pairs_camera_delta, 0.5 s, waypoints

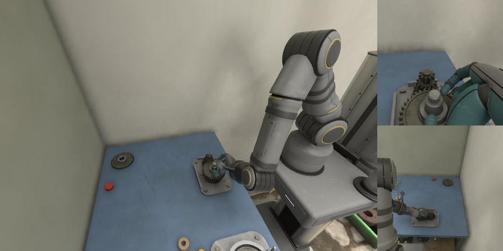R 97 157 641, -58 48 66, 37 -57 74, 21, tips 14 15 91, 15 61 92, 5 38 53. Base. Camera 586, -1 -80 -60

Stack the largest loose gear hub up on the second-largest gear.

position x=-67 y=-40 z=-8 rotation rx=-0.2 ry=-13.7 rz=-10.2 grip=+8 thumb thumb_x=-1 thumb_y=-4 thumb_z=+0 index index_x=-1 index_y=+7 index_z=-1 middle middle_x=+0 middle_y=-1 middle_z=+8 | base forward=+0 left=+0 turn_left=+0.0
